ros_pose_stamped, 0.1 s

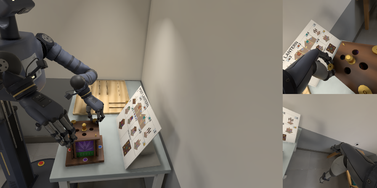R 399 -421 417, 0 0 -100, 97 -26 0, 96, tips 15 -12 123, 21 106 124, 4 106 125, -13 107 122, -28 104 102. L 426 -46 171, 0 0 -100, -95 33 0, 19, tips 17 -29 124, 23 -62 124, 6 -64 124, -10 -40 64, -22 -39 58. Base. Camera 614 -836 817, 5 87 -50, 99 1 11
right_pose: {position: {x: 0.3994, y: -0.4214, z: 0.4170}, orientation: {x: -0.793, y: -0.609, z: -0.002, w: 0.001}}
right_gripper: {position: 0.0960}
right_thumb: {thumb_x: 0.0150, thumb_y: -0.0121, thumb_z: 0.1231}
right_index: {index_x: 0.0211, index_y: 0.1057, index_z: 0.1242}
right_middle: {middle_x: 0.0040, middle_y: 0.1063, middle_z: 0.1253}
right_ring: {ring_x: -0.0125, ring_y: 0.1067, ring_z: 0.1216}
right_little: {little_x: -0.0281, little_y: 0.1044, little_z: 0.1022}
left_pose: {position: {x: 0.4263, y: -0.0455, z: 0.1711}, orientation: {x: 0.581, y: -0.814, z: 0.002, w: 0.000}}
left_gripper: {position: 0.0191}
left_thumb: {thumb_x: 0.0167, thumb_y: -0.0290, thumb_z: 0.1239}
left_index: {index_x: 0.0234, index_y: -0.0620, index_z: 0.1244}
left_middle: {middle_x: 0.0063, middle_y: -0.0641, middle_z: 0.1243}
left_ring: {ring_x: -0.0096, ring_y: -0.0401, ring_z: 0.0642}
left_little: {little_x: -0.0216, little_y: -0.0394, little_z: 0.0576}
base: {forward: 0.0000, left: 0.0000, turn_left: 0.000}

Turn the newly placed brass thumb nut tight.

right_pose: {position: {x: 0.3997, y: -0.4205, z: 0.4172}, orientation: {x: -0.793, y: -0.609, z: -0.001, w: 0.000}}
right_thumb: {thumb_x: 0.0149, thumb_y: -0.0120, thumb_z: 0.1231}
left_pose: {position: {x: 0.4267, y: -0.0442, z: 0.1713}, orientation: {x: 0.376, y: -0.926, z: 0.002, w: 0.001}}
left_gripper: {position: 0.0032}
left_thumb: {thumb_x: 0.0161, thumb_y: -0.0437, thumb_z: 0.1201}
left_index: {index_x: 0.0224, index_y: -0.0565, index_z: 0.1231}
left_middle: {middle_x: 0.0063, middle_y: -0.0583, middle_z: 0.1228}
left_ring: {ring_x: -0.0096, ring_y: -0.0401, ring_z: 0.0613}
left_little: {little_x: -0.0210, little_y: -0.0394, little_z: 0.0564}
base: {forward: 0.0002, left: 0.0000, turn_left: 0.000}
